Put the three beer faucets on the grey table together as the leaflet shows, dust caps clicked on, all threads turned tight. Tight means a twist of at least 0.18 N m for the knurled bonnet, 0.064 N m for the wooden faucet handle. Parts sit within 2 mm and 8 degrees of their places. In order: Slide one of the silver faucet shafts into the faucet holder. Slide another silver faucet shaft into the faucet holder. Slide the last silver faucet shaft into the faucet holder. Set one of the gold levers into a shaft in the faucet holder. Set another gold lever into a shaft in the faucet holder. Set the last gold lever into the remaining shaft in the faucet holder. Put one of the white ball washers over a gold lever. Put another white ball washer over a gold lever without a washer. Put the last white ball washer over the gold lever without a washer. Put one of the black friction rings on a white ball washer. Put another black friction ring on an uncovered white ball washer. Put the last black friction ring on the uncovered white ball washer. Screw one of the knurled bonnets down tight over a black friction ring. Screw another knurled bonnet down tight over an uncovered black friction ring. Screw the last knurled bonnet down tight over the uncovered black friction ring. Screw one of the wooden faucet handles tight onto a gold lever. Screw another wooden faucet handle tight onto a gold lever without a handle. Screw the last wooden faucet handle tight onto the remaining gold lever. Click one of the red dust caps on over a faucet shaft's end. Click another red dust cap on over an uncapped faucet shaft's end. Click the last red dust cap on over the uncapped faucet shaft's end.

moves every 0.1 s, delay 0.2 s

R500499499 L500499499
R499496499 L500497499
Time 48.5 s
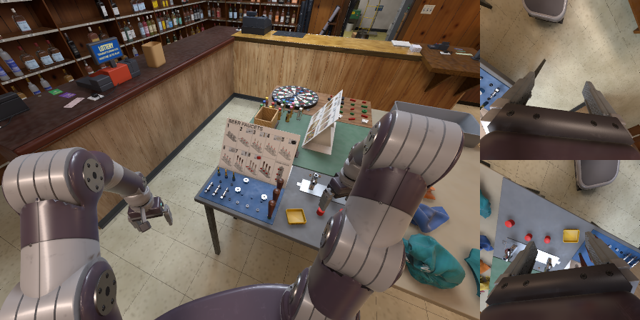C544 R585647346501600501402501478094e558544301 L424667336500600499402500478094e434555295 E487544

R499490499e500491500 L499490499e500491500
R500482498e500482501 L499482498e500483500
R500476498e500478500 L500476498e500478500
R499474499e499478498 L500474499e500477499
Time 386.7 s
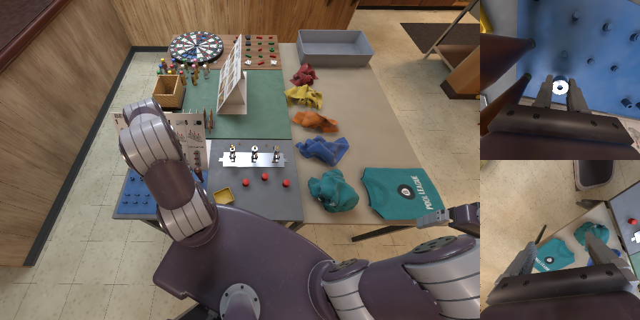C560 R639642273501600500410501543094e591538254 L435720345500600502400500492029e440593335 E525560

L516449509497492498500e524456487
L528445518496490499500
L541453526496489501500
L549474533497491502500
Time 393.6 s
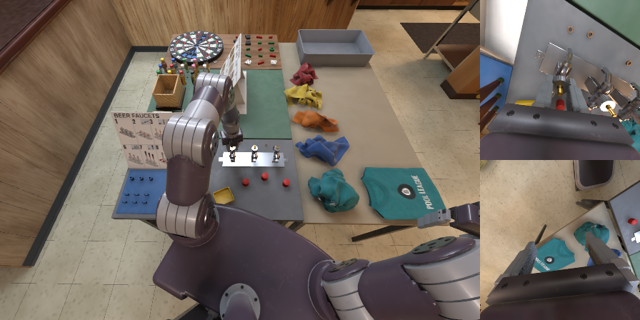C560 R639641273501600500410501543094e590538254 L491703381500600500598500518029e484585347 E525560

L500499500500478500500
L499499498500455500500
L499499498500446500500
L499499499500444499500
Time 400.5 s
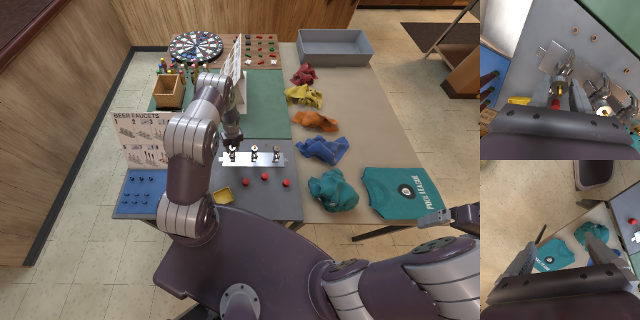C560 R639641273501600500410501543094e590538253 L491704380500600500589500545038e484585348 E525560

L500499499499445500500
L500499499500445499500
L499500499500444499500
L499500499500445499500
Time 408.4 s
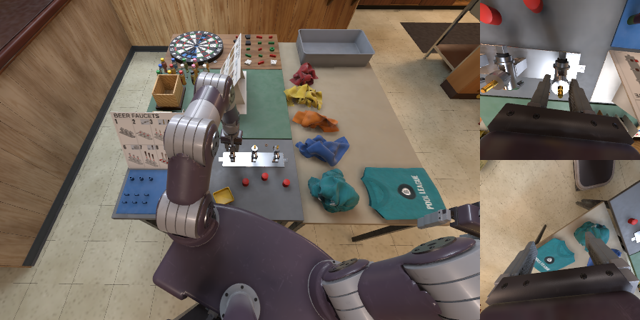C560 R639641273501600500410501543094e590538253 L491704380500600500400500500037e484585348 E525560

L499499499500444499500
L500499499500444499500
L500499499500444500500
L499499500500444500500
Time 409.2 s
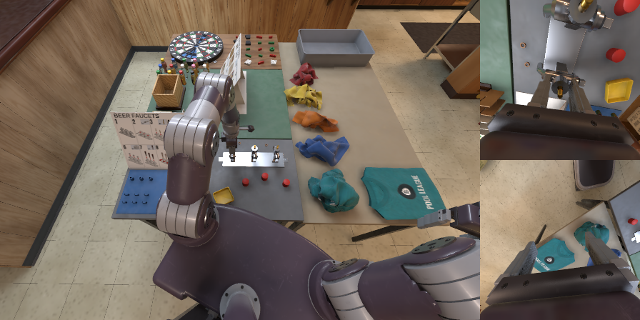C560 R639641273501600500410501543094e590538253 L490704381499600500513500401037e484585348 E525560

L499499499500455500500
L500499499500467500486
L500499499500481500500
hold
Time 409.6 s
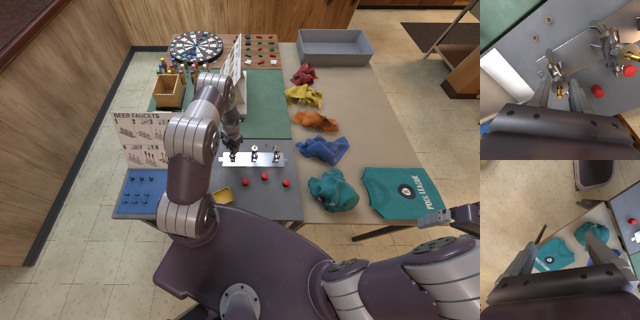C560 R639641273501600500410501543094e590538253 L491704380500600500579500439037e484585348 E525560

hold
L500500499501501500493
L500500499501501500504
L500500499500500500500
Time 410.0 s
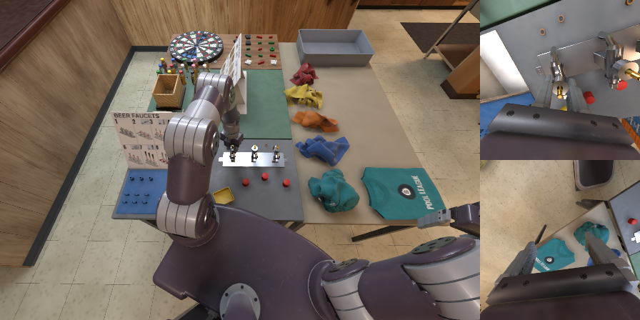C560 R639641273501600500410501543094e590538253 L491704380500600500589500454029e484585348 E525560

hold
hold
L500500499500522500500
L500500499500544500500
L500500499500551500500
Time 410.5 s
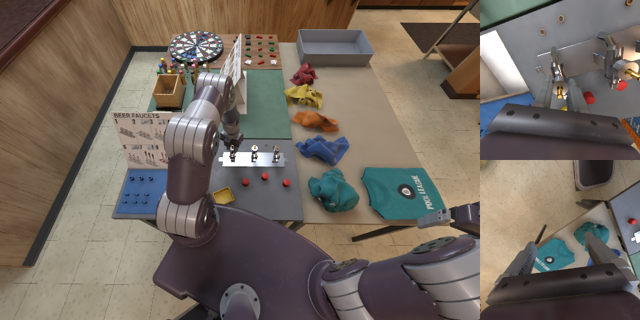C560 R639641273501600500410501543094e590538253 L491704381500600500589500454029e484585348 E525560

L500500499500552501500
L500500499500551501500
L500500499500551500500
L500500499500551500500
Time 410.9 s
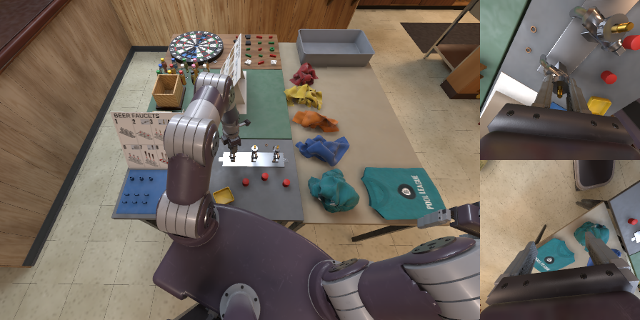C560 R639641273501600500410501543094e590538253 L491704381500600500536500407029e484585348 E525560

L500500499500551500500
L500500499500551501500
L500500499500550501500
L500500499500552500500
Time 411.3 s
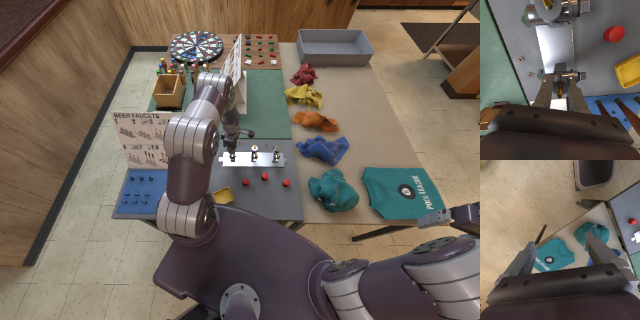C560 R639641273501600500410501543094e590538253 L491704380500600500459500409029e484585348 E525560

L500500499500551500500
L500500499500552501500
L500500499500551501500
L500500499500550501500
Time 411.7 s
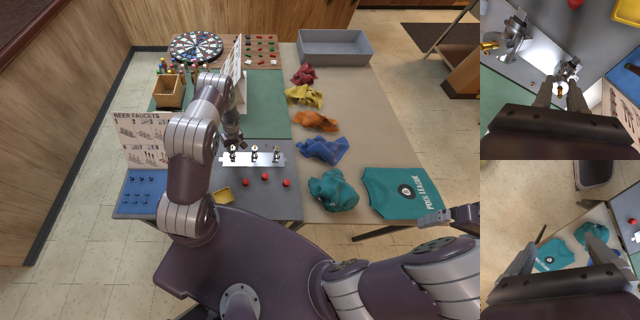C560 R639641273501600500410501543094e590538253 L491704380500600500407500463029e484585348 E525560

L500500499500551501500
L500500499500552501500
L500500499500549501500
L500500499500539501500
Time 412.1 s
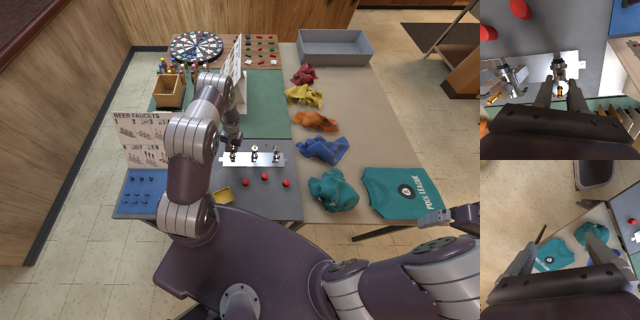C560 R639641273501600500410501543094e590538253 L491704380500600500408500540029e484585348 E525560

L500500499500529501500
L500500499500525500500
L500500499500524500500
L500500499500524500500
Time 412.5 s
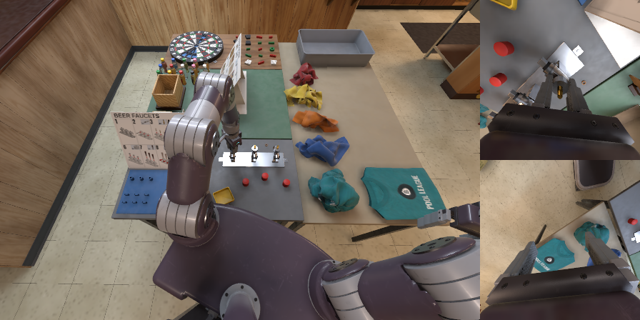C560 R639641273501600500410501543094e590538253 L491704380500600500447500585029e484586348 E525560

L500499499500524500500
L500499499500523500500
L500499499500522500500
L500499499501517500500
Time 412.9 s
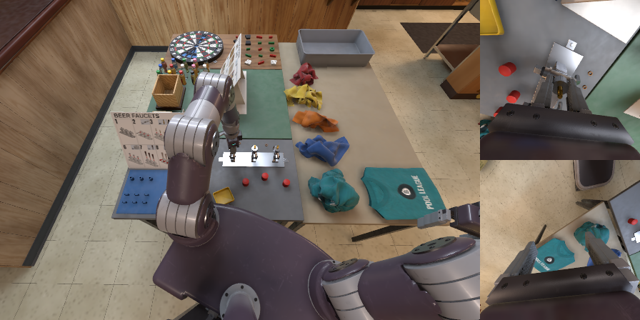C560 R639641273501600500410501543094e590538253 L491704380500600500482500598029e484586348 E525560

L500499499501512500500
L499499499500508500500
L499499499500508500500
L499500499500508500500
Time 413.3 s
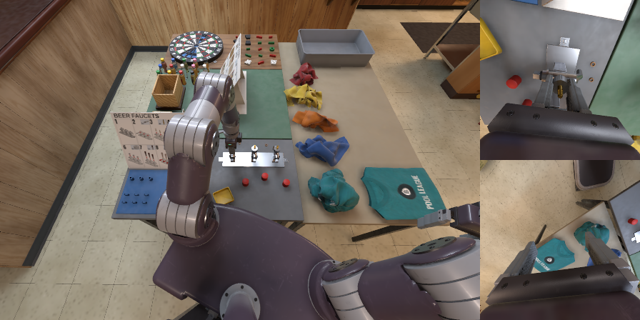C560 R639641273501600500410501543094e590538253 L491704380500600500508500600029e484585348 E525560

L499500499500509500500
L499500499500515500500
L499500499500520501500
L499499499500496500500
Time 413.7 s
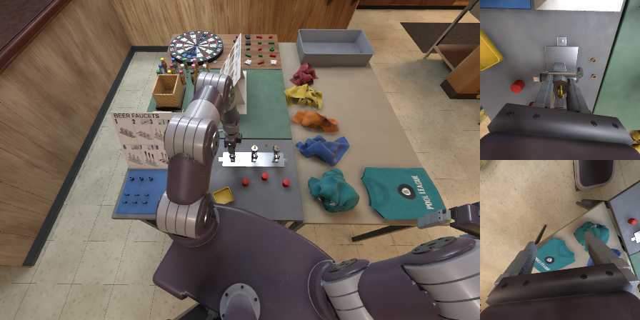C560 R639641273501600500410501543094e590538253 L491704380500600500520500598029e484586348 E525560

hold
hold
hold
hold
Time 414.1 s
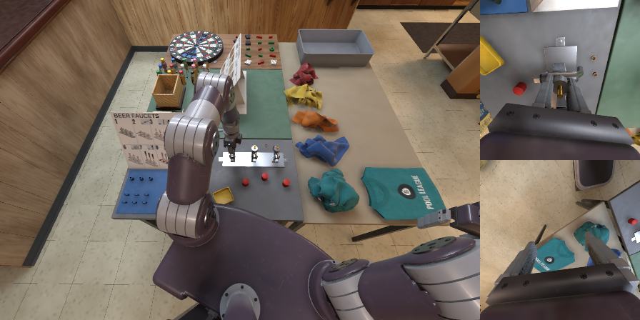C560 R639641273501600500410501543094e590538253 L491704380500600499524501597029e484586348 E525560

L499499499500510500500
L499499499500519500500
L499499499500523500500
L499499499500524500500
L500499499500524500500
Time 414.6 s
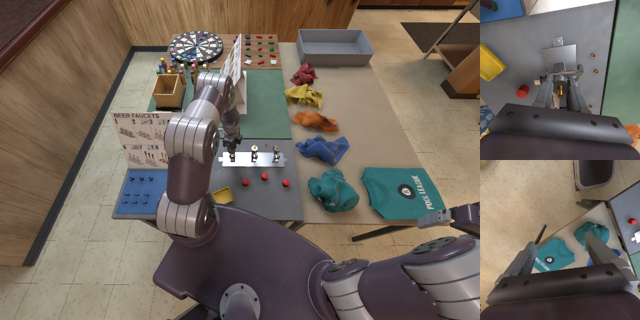C560 R639641273501600500410501543094e590538253 L490704380500600499537501593029e484586348 E525560

L500499499501522500500
L499499499501514500500
hold
hold
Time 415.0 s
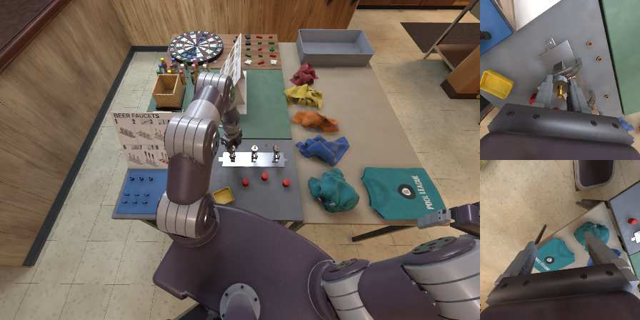C560 R639641273501600500410501543094e590538253 L491704380500600500566500575030e484585348 E525560

hold
hold
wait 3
L498499499500496499500
L498499499500491499500
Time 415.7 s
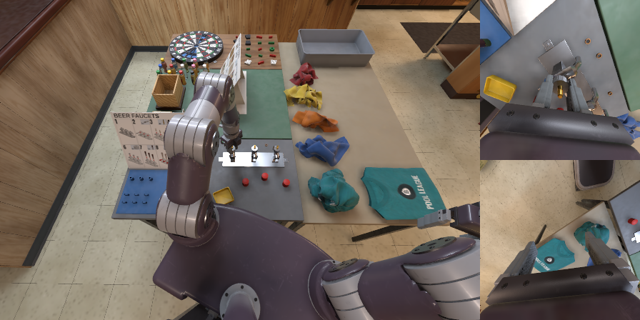C560 R639641273501600500410501543094e590538253 L490704380500600500569500572029e484585348 E525560

L499499499500488500500
L499499499500503500500
hold
hold
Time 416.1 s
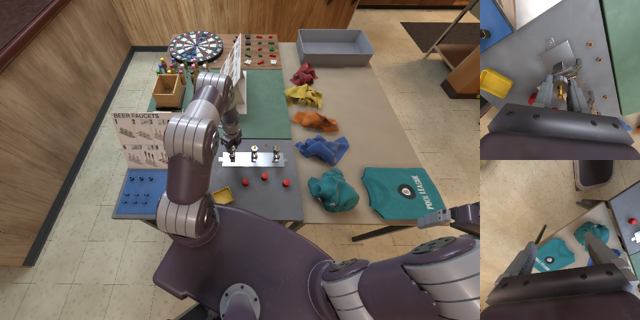C560 R639641273501600500410501543094e590538253 L490704380500600500562500579029e484585348 E525560

hold
hold
L499499499500510500500
L499499499500517500500
L499499499501512500500
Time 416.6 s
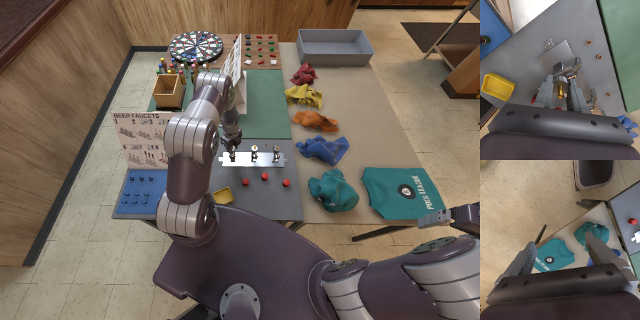C560 R639641273501600500410501543094e590538253 L490704380500600499568500574029e483585348 E525560

hold
L499499499500501500500
hold
hold
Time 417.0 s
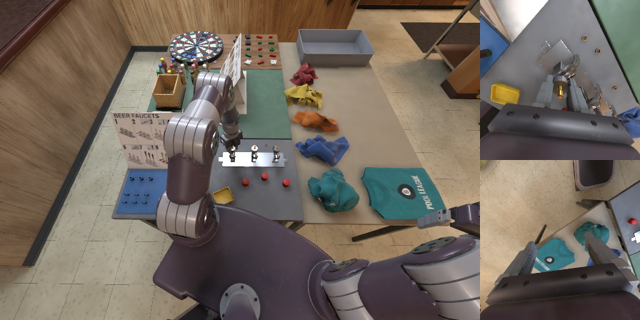C560 R639641273501600500410501543094e590538253 L490704380500600500578500563029e484585348 E525560

L499499499500500500516
hold
hold
hold
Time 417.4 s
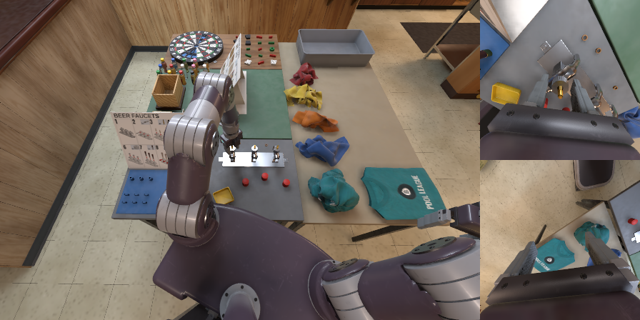C560 R639641273501600500410501543094e590538253 L490704380500600500578500563045e484585348 E525560

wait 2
L500491499500491499500
L499481499500480499515
L497472498500470500500
L494469495500461500500
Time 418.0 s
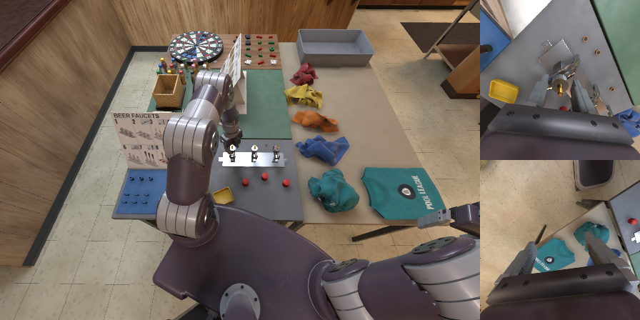C560 R639641273501600500410501543094e590538253 L490702380501600500571499570045e483584347 E525560

L484477486500456500500
L473488478499454500500
L467494474499453499500
L465497472499453499500
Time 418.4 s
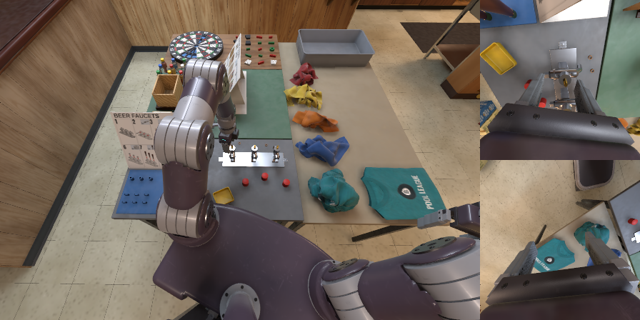C560 R639641273501600500410501543094e590538253 L485691377500600501519499598060e481574343 E525560

L464497471499452500500
L465497471499453500500
L467497472499453500500
L469498474499454500500
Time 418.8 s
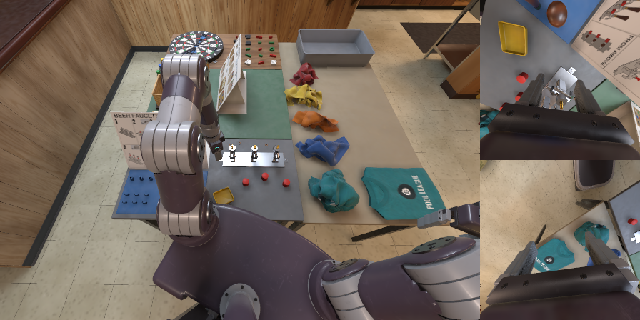C560 R639641273501600500410501543094e590538253 L471690365501600501449500586060e472568339 E525560

L471498477499458500500
L474498478499463500500
L479498483499469501500
L486499488499476501500
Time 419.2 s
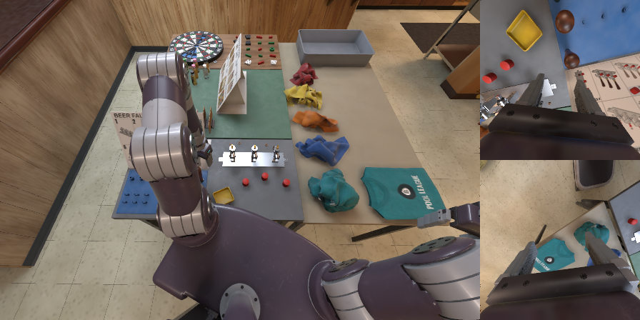C560 R639641273501600500410501543094e590538254 L458689354501600500407501537060e462565335 E525560

L491499493500483500500
L495499496500490500500
L498500498500495500500
L499500498
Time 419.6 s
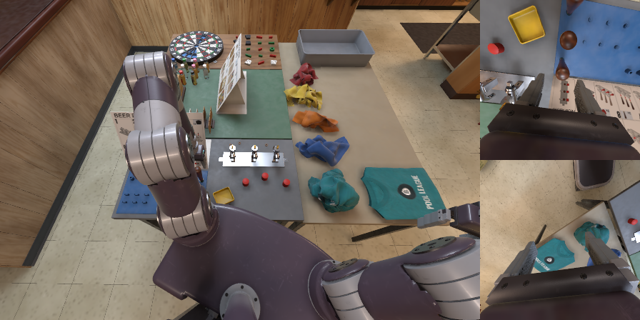C560 R639641273501600500410501543094e590538254 L453688350501600500400501504060e457564333 E525560

hold
hold
hold
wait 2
L499511499500501500486
